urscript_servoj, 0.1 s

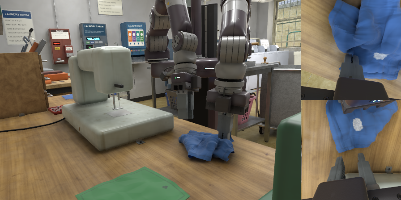R joints -25 56 -11 103 -20 17 -27, 525 6 842, 29 3 -96, 90 -34 26, 28. L joints -7 63 11 57 5 49 -17, 589 113 804, 0 -7 -100, -34 -94 6, 2. Torso joints 672. Camera 1152 81 1029, -94 -28 -21, -27 96 -6
servoj([-0.4403, 0.9858, -0.1957, 1.8007, -0.3513, 0.2887, -0.4663]) # right
rq_move(180) # right
servoj([-0.1160, 1.0965, 0.1871, 1.0009, 0.0879, 0.8522, -0.2880]) # left
rq_move(249) # left
set_torso([0.672])

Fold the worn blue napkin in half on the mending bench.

servoj([-0.3756, 1.0215, -0.2246, 1.7020, 0.0673, 0.4606, -0.9094]) # right
servoj([-0.1314, 1.0984, 0.1926, 1.0046, 0.0435, 0.8344, -0.2429]) # left
rq_move(247) # left
